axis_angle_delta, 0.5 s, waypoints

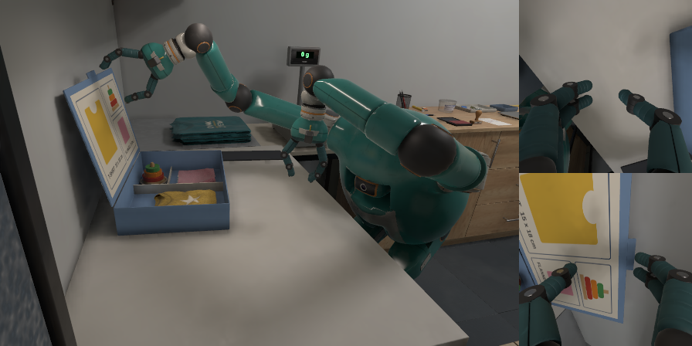R 762 -379 1101, 79 -39 -47, 42 -21 88, 79, tips 0 -49 145, 12 47 147, -12 47 147. L 425 -24 901, 8 -2 -100, 65 -76 7, 35, tips 0 27 145, 12 -26 146, -12 -26 146. Base. Camera 995 537 1243, -56 -73 -40, -80 59 4

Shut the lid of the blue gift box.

right position: 3.3 -1.6 0.0; rotation: -0.46 -0.88 0.13 0.2; gripper: 7.9; thumb: 0.0 0.0 0.0; index: 0.0 0.1 0.0; middle: 0.0 0.0 0.0
left gripper: 3.5; thumb: 0.0 0.1 0.0; index: 0.0 0.0 0.0; middle: 0.0 0.0 0.0
base: 0.0 0.0 0.0
